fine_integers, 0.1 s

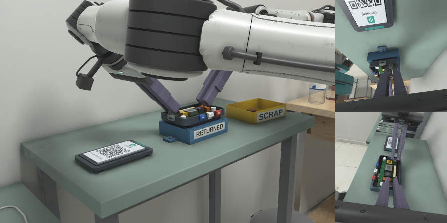R 475 11 72, 20 68 -71, 96 -28 0, 11. L 509 109 73, -19 -68 -71, 96 -27 0, 11. Base. Camera 97 722 257, 55 -80 -26, -83 -56 -3
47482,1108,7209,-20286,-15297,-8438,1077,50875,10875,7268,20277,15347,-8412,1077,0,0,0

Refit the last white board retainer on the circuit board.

47579,1131,6709,-20292,-15300,-8442,0,50919,10885,6889,20274,15350,-8396,0,1,3,1
